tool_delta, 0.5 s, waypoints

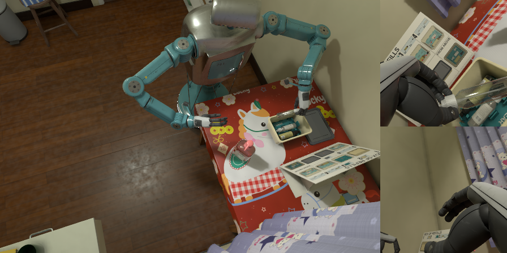R 187 1085 491, 94 17 31, 34 -68 -65, 49, tips 15 15 124, 21 78 125, 4 78 125. L 628 1191 586, 8 99 -7, -15 8 99, 17, tips 15 -28 124, 20 -60 125, 4 -59 125. Base. Camera 2061, 3 93 38, 100 -3 0

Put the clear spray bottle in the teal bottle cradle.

R500500500500500500501t500499500i500500500 L489504520469513471485t502485496i500512496m500503499 B500500500
